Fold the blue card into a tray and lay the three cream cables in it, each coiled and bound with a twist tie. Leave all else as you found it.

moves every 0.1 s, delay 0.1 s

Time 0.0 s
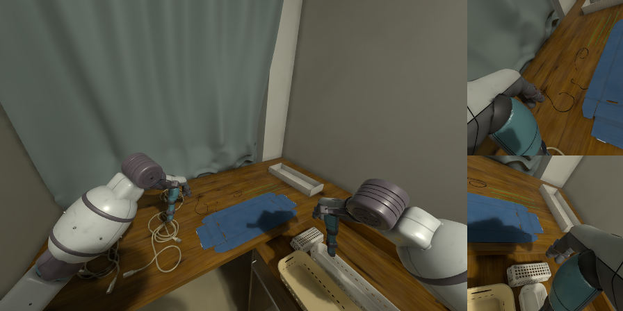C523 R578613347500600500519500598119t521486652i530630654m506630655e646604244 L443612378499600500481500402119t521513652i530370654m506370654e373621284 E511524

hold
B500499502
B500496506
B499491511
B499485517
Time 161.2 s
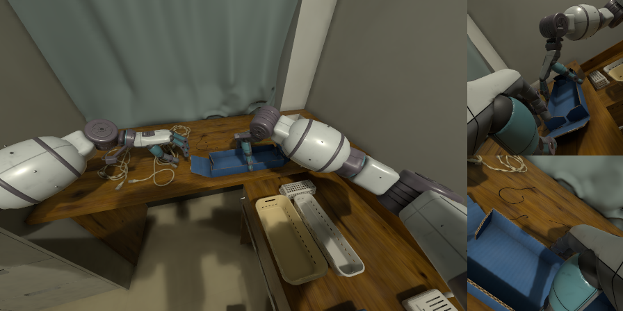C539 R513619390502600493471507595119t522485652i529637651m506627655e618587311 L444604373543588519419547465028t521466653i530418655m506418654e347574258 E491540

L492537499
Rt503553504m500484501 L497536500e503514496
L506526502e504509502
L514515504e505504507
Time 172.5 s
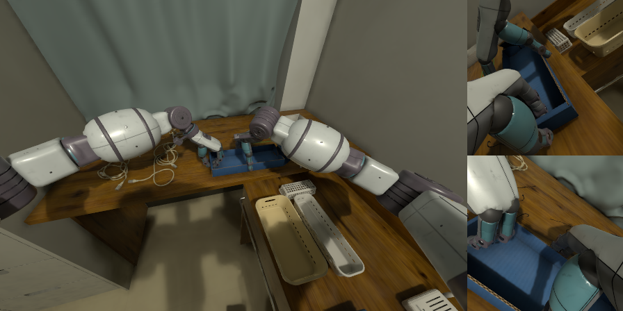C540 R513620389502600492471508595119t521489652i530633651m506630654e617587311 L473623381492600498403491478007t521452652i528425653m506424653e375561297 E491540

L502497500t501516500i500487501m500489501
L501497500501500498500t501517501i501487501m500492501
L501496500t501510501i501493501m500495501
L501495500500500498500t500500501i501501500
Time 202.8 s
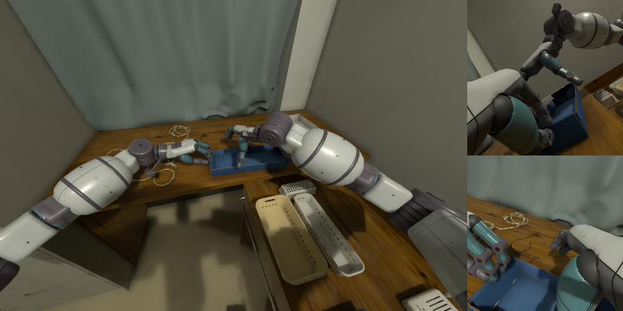C539 R499606387462592506472482594119t521468641i530648641m506648643e623596302 L470616380564574520429567478006t522452652i529428654m506424654e364597268 E491540

R498501501501499504500
hold
R500502501
hold
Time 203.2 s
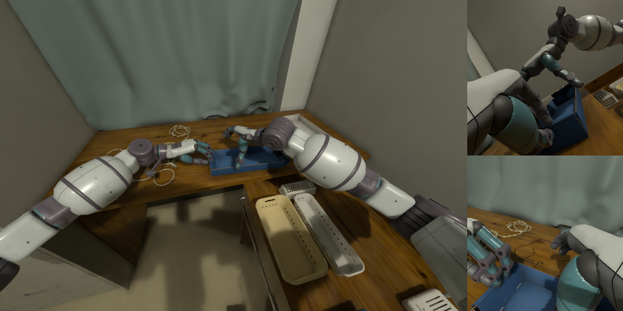C539 R497606387453588508472477593119t521468641i530648641m506648643e624598299 L470616380564574520429567478006t522452652i529428654m506424654e364597268 E491540

hold
R500500500
hold
R501500500
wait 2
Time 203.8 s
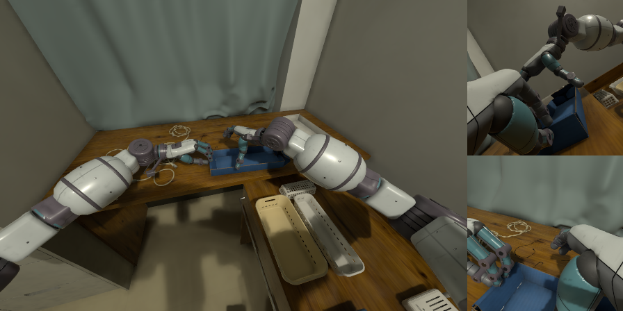C539 R497606387453588508473477593119t521468641i530648641m506648643e624598299 L470616380564574520429567478006t522452652i529428654m506424654e364597268 E491540

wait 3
Rt521513506i501505498m500503500
Rt559546505i503515492m500511499
Rt578584489i505516490m500529493
R500501501t560611463i506520484m501535485
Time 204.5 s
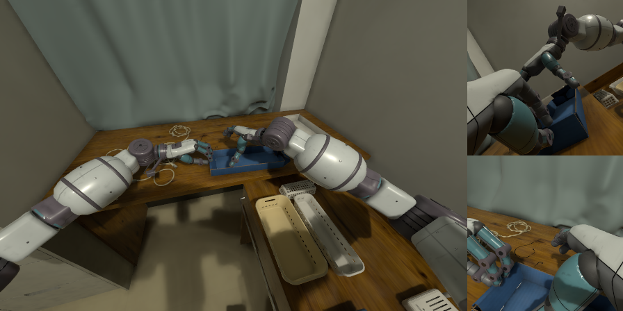C539 R498606387453588508473477593119t560492648i532658637m506656642e624598299 L470616380564574520429567478006t522452652i529428654m506424654e364597268 E491540

Rt507614448i505514487m501524487
Rt475584456i503511489
Rm500504497
Rt483511498i496490511m499494507
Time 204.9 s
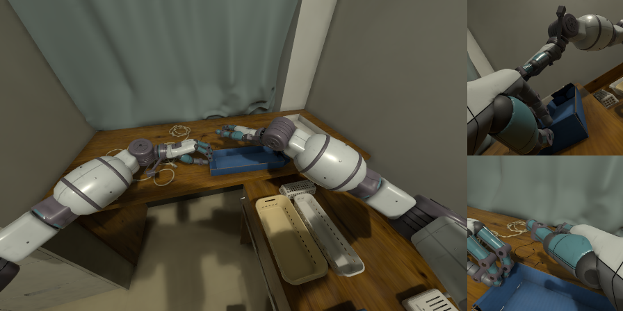C539 R497606387453588508473477593049t595611598i537674623m506686629e624598299 L470616380564574520429567478006t522452652i529428654m506424654e364597268 E491540

Rt491484514i489452533m499445527
Rt485465519i489412536m500388509
Rt471451511i493402521m502381461
Rt460449496i499428502m503424444
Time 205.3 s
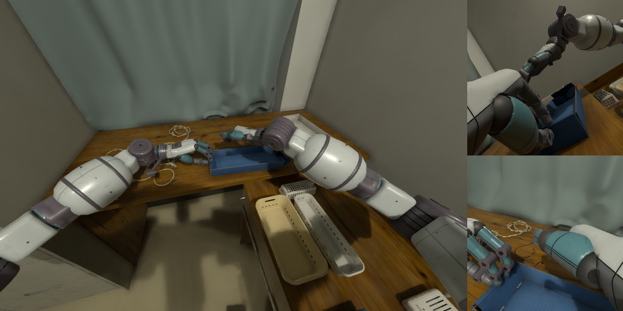C539 R497606387453588508473477593001t572610606i527632652m505630655e624598299 L470616380564574520429567478006t522452652i529428654m506424654e364597268 E491540

Rt470464491i500464495
Rt482480493i501488497
Rt490493493i500498500m500499493
Rt492497495i501496499m500500494
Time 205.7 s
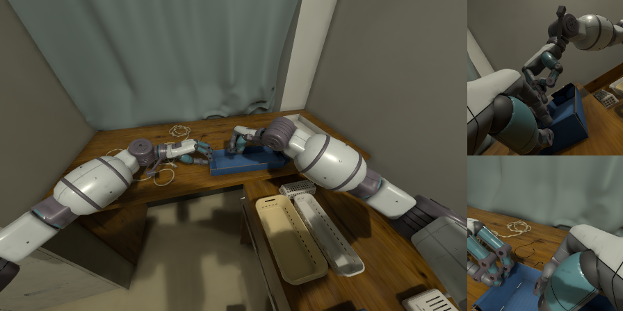C539 R497606387453588508473477593000t535556605i525565655m508554599e624598299 L470616380564574520429567478006t522452652i529428654m506424654e364597268 E491540

Rt497499497i500498499
Rt498499498i500498499
Rt498500499
Ri500499500
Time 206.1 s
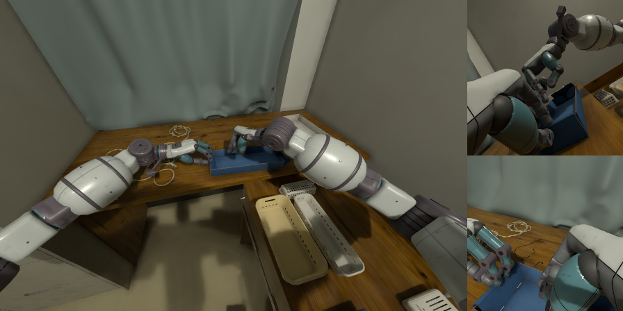C539 R497606387453588508473477593000t531554601i526561654m508555593e624598299 L470616380564574520429567478006t522452652i529428654m506424654e364597268 E491540

Ri500501500
hold
Ri500501500
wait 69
R499503501
R492510498499500503500e498506497
R485518495498500507500e495514494
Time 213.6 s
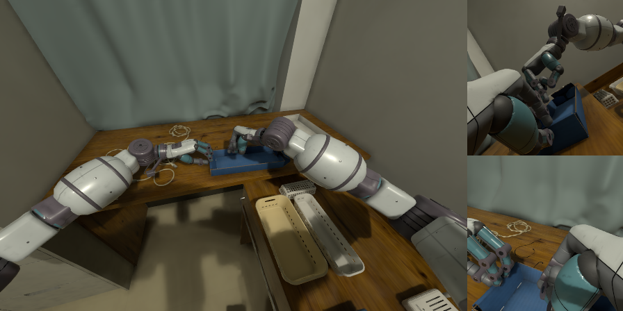C539 R497606387453588508473477593000t530554600i526559654m508555593e624598299 L470616380564574520429567478006t522452652i529428654m506424654e364597268 E491540

R482523493498500508500e493520491
R482523493499500507500e491521491
R483521495499500506500e491518492
R484520496499500504500
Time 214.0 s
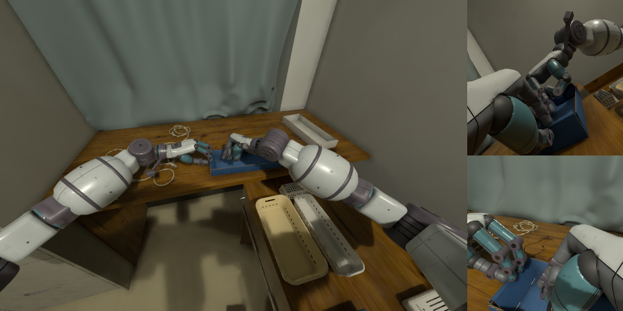C539 R490614384445583506475476594000t530554600i526559654m508555593e621605296 L470616380564574520429567478006t522452652i529428654m506424654e364597268 E491540

R486518497
R488515498500500501500
R489511499 L502508501
R490508499 L502509501
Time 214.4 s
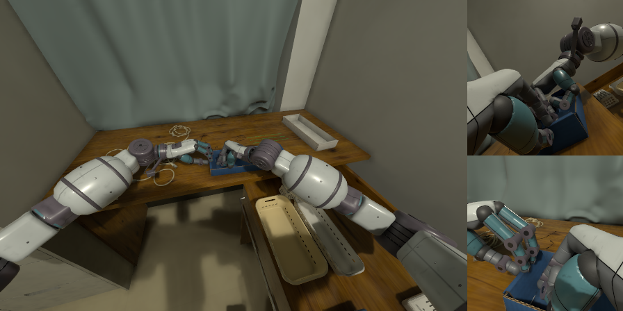C539 R484621382442581505475476594000t530554600i526559654m508555593e617611294 L470616380564574520429567478006t522452652i529428654m506424654e364597268 E491540

R490508498 L502510501
R490508498 L502511501
Ri500502501
Rt501501500
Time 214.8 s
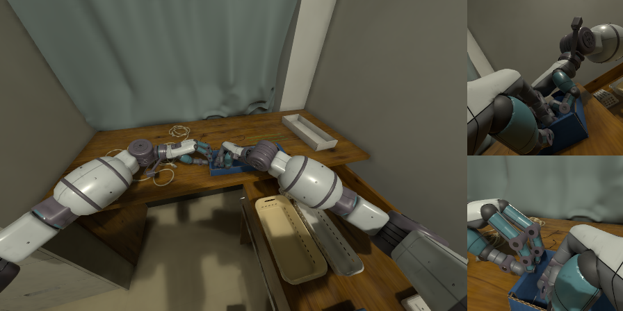C539 R481622383442581505475476594000t529554600i526559653m508555593e614612296 L469617380564574521429567478006t522452652i529428653m506425654e364598268 E491540

Rt501502499
Ri500501500
hold
hold
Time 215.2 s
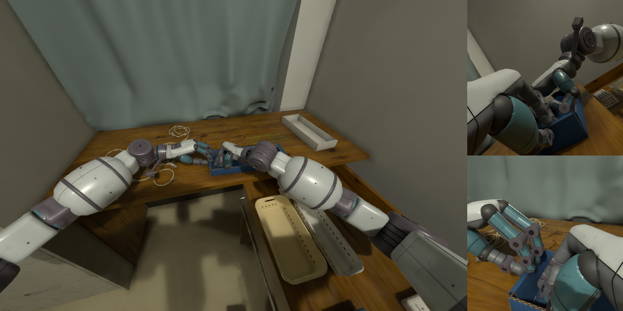C539 R481622383442581506476476594000t530555600i526560654m508555593e614613295 L469617380564574521430568478006t522452652i529428653m506425654e364598268 E491540

Ri500502501
hold
hold
Rt500501500
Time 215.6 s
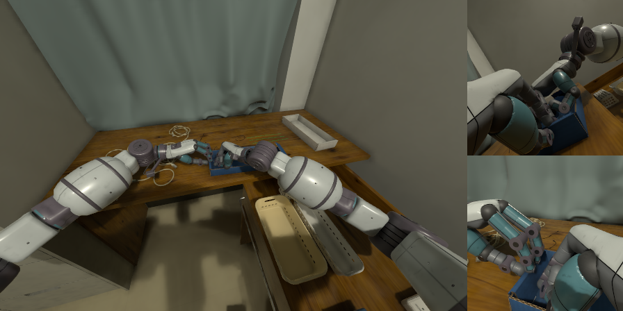C539 R481622383442581506476476594000t530555600i526560654m508555593e614613295 L469617380564574521430568478006t522452652i529428653m506425654e364598268 E491540

hold
hold
Rt499501500i500501500
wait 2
Ri500502501
hold
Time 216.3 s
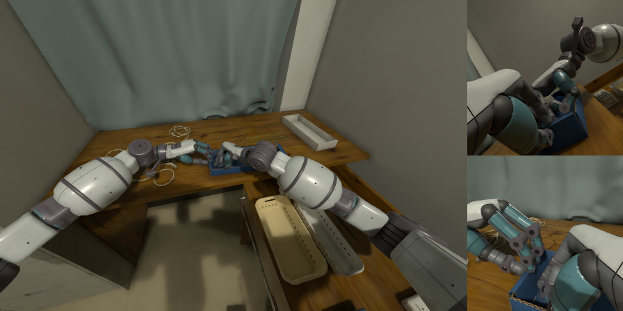C539 R481622383442581506476476594000t529555600i526560653m508555593e614612296 L469617380564574521430568478006t522452652i529428653m506425654e364598268 E491540

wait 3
R492508499
Ri500501500
hold
Rt500501500
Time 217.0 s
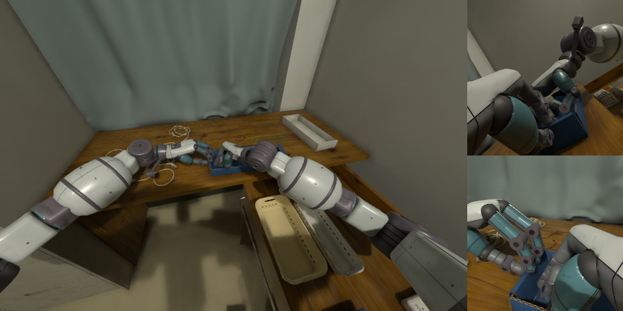C539 R481622383442581506476476594000t529555600i526560654m508555593e614613295 L469617380564574521430568478006t522452652i529428653m506425654e364598268 E491540

Ri500502500
Ri500503501
hold
hold
Rt501502500i500502500
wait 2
Ri500503500
hold
Rt500502500i499503501
Ri499504501
hold
